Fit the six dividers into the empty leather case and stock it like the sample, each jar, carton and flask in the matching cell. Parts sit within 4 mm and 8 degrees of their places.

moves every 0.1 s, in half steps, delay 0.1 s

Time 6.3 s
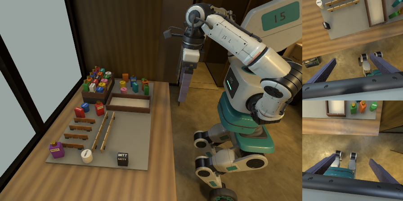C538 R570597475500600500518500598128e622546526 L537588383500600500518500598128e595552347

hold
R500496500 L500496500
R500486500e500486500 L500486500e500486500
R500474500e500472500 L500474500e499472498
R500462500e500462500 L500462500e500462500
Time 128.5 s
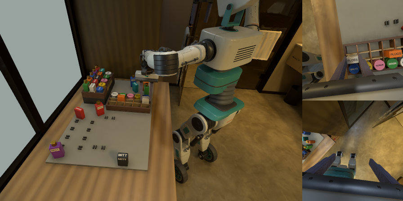C538 R590559557500600500584500554128e663508555 L502650445500599486400500506041e518561385

hold
hold
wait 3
L500474500
L495448498501502502500
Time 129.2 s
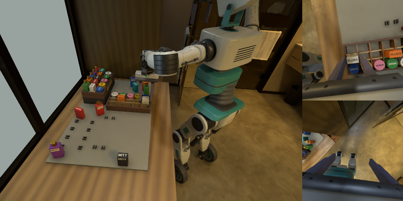C538 R590559557500600500584500554128e663508555 L502650445500599486400500506051e518561385

L469442490501518502500
L438448480500538500497e519500487
L413468472499552498500e510506492
L399488466498560501500e503502497
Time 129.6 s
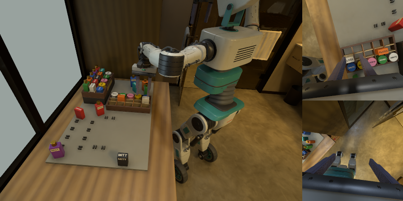C538 R590559557500600500584500554128e663508555 L495638443497599487402500520051e522560382

L392498465499562503500e495502504
L392500465499564503500e491506505
L394500464499566503500
L394500466499564503497
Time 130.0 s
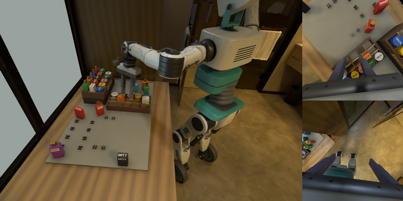C538 R590559557500600500584500554128e663508555 L472636436492599489421500562048e521561382

L392498466499564503500
L392498466499564503500
L393500468499564503500
L393504468499566503500
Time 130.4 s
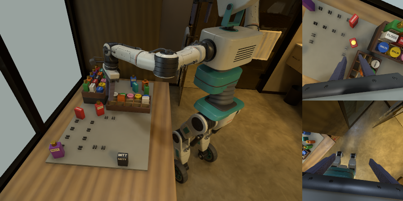C538 R590559557500600500584500554128e663507555 L449636428487599495460500591045e516563386

L393510468499566503500
L395516468499564503497
L406522470499556503500
L417526475499550503500
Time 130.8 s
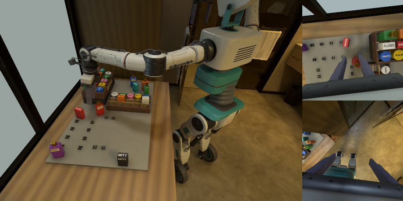C538 R590559557500600500584500554128e663507555 L426638421486599502507499600045e506567395

L436528482499538503500
L462528490497522503500
L483522493497510503500
hold
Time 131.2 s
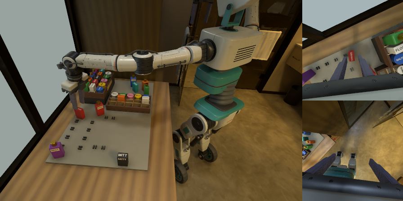C538 R590559557500600500584500554128e663507555 L412643417487599506535499594042e496572407

hold
L498500501
hold
hold
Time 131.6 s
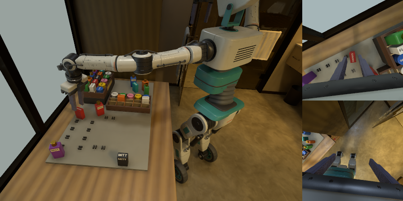C538 R590559557500600500584500554128e663507555 L412645417486599506536500593042e496573408

L500510500
L498526501500502500500
L498534501
L500530500
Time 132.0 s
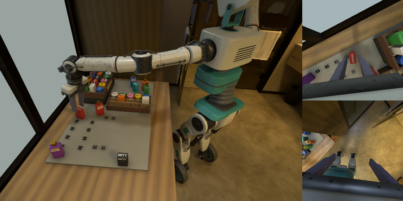C538 R590559557500600500584500554128e663507555 L411649417486599506537500593042e495573409

L500518500
L500506500
hold
L501500497500500500480
hold
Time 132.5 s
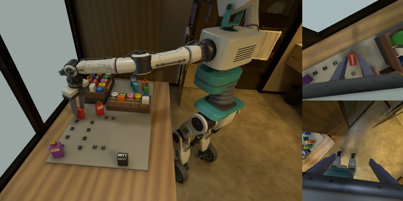C538 R590559557500600500584500554128e663507555 L411652417486599506537500593042e495574410

L500500500
hold
hold
hold
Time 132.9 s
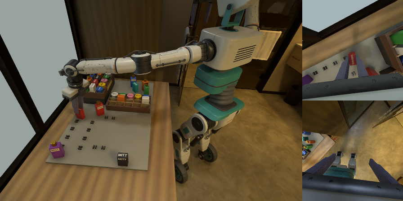C538 R590559557500600500584500554128e663507555 L411652417486599506537500593023e495574409

L505470502
L515438507500498500500
L537414514500496500500
L557404522500494500500e543478438
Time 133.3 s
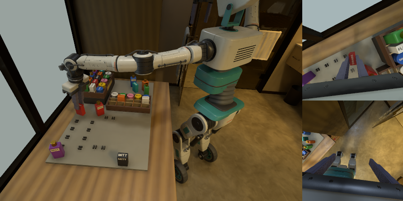C538 R590559557500600500584500554128e663507555 L415640419486599505536500593023e499570403

L571406526500492500500e547482441
L581418530502490499500e547484447
L598452537502488499500e553484447
L612486545501486497500e561490446
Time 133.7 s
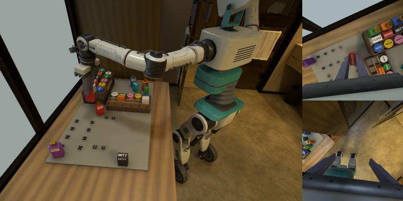C538 R590559557500600500584500554128e663508555 L433623425484599504529501596023e511566390

L619506547501486497500
L619514547501486497500
L619518547501486497500
L619520547503486497500e542496476
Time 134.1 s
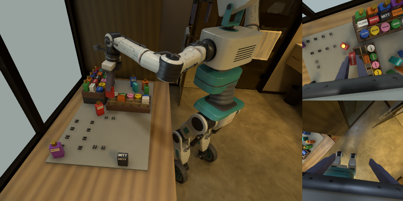C538 R590559557500600500584500554128e663507555 L456624433483599502519501598023e521564382

L619520547502486495500e534500482
L616524545502488495500e527502486
L604538541501490497500
L584552533501490497500
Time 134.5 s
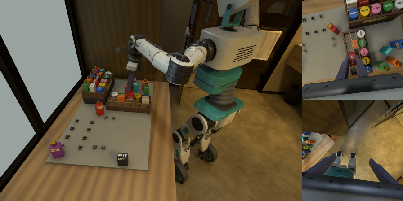C538 R590559557500600500584500554128e663507555 L483631444483599501509501600023e530564377

L549554518
L517546507
L503526503
L501508502
